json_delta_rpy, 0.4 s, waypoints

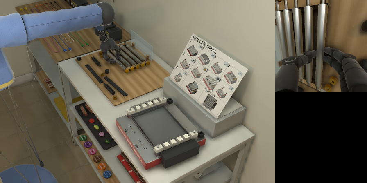R 907 58 915, 34 -4 -94, -93 11 -34, 22, tips 0 -26 177, 15 18 178, -15 19 178. Base. Camera -150 -1535 2160, 48 61 -63, 78 -62 0

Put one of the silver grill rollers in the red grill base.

{"arm": {"position": {"x": 1.0, "y": -0.1, "z": 0.2}, "rotation": {"roll": 0.4, "pitch": -0.1, "yaw": -0.3}, "grip": 0.02, "thumb": {"thumb_x": 0.0, "thumb_y": 24.2, "thumb_z": -10.0}, "index": {"index_x": 0.0, "index_y": -17.2, "index_z": -7.5}, "middle": {"middle_x": 0.0, "middle_y": -16.9, "middle_z": -7.7}}, "base": {"forward": 0.0, "left": -0.1, "turn_left": 0.0}}
